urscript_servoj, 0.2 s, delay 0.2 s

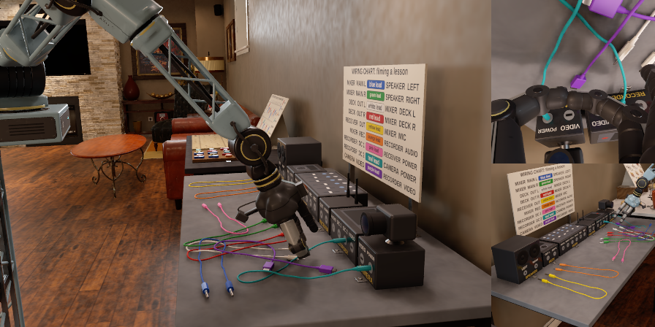R joints 67 66 34 92 -54 14 -73, 692 -501 64, 43 -4 -90, 34 93 12, 0, tips 0 -16 158, 30 94 176, 0 2 153, -30 94 177. Torso joints 642. Camera 284 -1398 469, 29 94 -20, 95 -30 -3
servoj([1.1732, 1.1511, 0.5950, 1.6106, -0.9432, 0.2381, -1.2817])
rq_move(255)
set_thumb([0.000, -0.016, 0.158])
set_index([0.030, 0.094, 0.176])
set_middle([0.000, 0.002, 0.153])
set_ring([-0.030, 0.094, 0.177])
set_torso([0.642])

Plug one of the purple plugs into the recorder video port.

servoj([1.1895, 1.2715, 0.7387, 1.5136, -0.9551, 0.3619, -1.4798])
set_thumb([0.000, 0.004, 0.145])
set_middle([0.000, -0.020, 0.141])
